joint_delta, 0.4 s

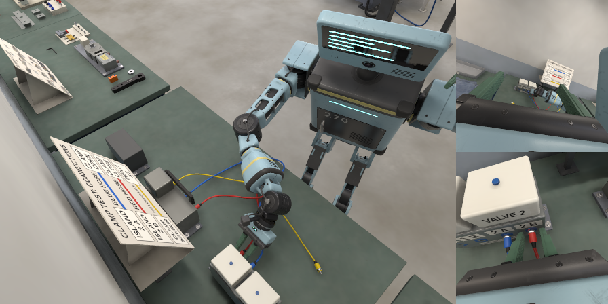R joints 104 13 -84 65 36 -75 75, 737 -123 59, 66 -22 -72, -30 -95 1, 31. L joints 73 99 33 142 -77 63 61, 284 262 523, 92 -37 -7, -36 -92 17, 110. Torso joints 415. Base. Camera 1072 82 1025, -53 -37 -76, -53 85 -4

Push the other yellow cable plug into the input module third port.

R514520509562503469498500 L501499500500500501500500 B500500500
